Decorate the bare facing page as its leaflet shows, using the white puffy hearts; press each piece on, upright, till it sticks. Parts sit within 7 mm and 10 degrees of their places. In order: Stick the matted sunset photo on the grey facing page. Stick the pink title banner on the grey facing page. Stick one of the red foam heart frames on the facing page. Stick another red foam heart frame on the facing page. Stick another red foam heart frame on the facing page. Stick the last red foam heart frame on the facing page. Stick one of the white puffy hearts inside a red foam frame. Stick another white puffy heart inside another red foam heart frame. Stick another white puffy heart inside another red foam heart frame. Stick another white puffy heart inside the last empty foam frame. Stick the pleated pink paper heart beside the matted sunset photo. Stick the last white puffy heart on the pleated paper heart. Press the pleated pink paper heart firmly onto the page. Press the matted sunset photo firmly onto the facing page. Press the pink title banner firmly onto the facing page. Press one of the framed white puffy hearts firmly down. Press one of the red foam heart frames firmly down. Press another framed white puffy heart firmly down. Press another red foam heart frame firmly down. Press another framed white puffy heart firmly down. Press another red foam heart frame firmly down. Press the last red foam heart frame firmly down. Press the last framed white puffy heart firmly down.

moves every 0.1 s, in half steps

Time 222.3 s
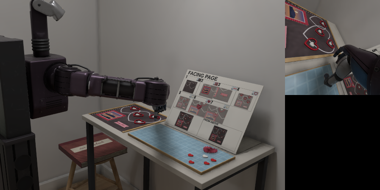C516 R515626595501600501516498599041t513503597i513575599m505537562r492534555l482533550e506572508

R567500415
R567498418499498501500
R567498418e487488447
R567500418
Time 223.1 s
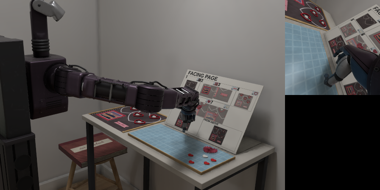C516 R544626560500600501516499599041t513503597i513575599m505537562r492534555l482533550e501570487

R569500419
R569500419
R567500420497498500500
R564500423
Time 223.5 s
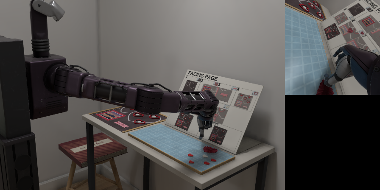C516 R557626545500600501515499599041t513503597i513575599m505537562r492534555l482533550e500572487

R555502433
R547504442
R537504455
R527502465
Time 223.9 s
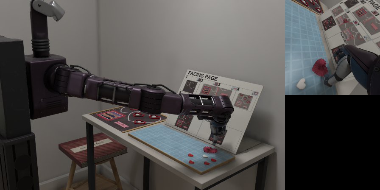C516 R568627531500600500515500599041t513503597i513575599m505537562r492534555l482533550e503574495

R514500483
hold
R497498500
hold
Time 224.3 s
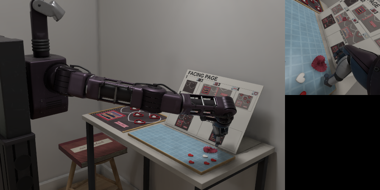C516 R570628530500600500515500599041t513503597i513575599m505537562r492534555l482533550e504575500

hold
Ri500501500m500500501
Rt500497503i501504503m499500510
Rt501492506i504509506m499511529
Rt501489506i505512505m499537540
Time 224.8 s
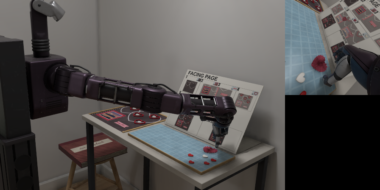C516 R570628530500600500515500599051t513498602i515583603m504540581r492534555l482533550e504575499

Rt501491503i505509502m501549532
Rt500495500i504504500m501541515
Rt499497499m501524502
hold
